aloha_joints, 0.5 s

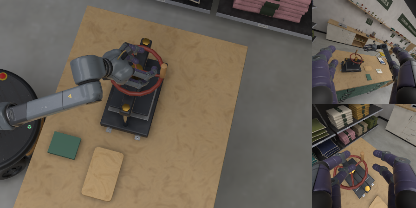R joints -14 35 45 110 -122 71 -114, 592 -566 438, 78 -1 -63, 2 -100 4, 61, tips 22 -46 176, 22 35 176, -22 35 176, -22 -35 176. L joints 15 36 -1 132 -86 63 -91, 482 15 687, 34 -92 -17, -82 -38 43, 151, tips 22 88 176, 22 -88 176, -22 -88 176, -22 88 176. Torso joints 920. Camera 139 -1211 1998, 25 30 -92, 86 -51 7
[0.269, 0.628, -0.011, 2.301, -1.509, 1.108, -1.583, 1.00, 0.022, 0.088, 0.176, 0.022, -0.088, 0.176, -0.022, -0.088, 0.176, -0.022, 0.088, 0.176, -0.241, 0.603, 0.783, 1.915, -2.123, 1.232, -1.993, 0.40, 0.022, -0.046, 0.176, 0.022, 0.035, 0.176, -0.022, 0.035, 0.176, -0.022, -0.035, 0.176, 0.920]

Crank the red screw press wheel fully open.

[0.270, 0.628, -0.011, 2.301, -1.508, 1.108, -1.583, 1.00, 0.022, 0.088, 0.176, 0.022, -0.088, 0.176, -0.022, -0.088, 0.176, -0.022, 0.088, 0.176, -0.130, 0.648, 0.559, 1.716, -2.251, 1.202, -1.913, 0.26, 0.022, -0.032, 0.176, 0.022, 0.030, 0.176, -0.022, 0.030, 0.176, -0.022, -0.030, 0.176, 0.919]
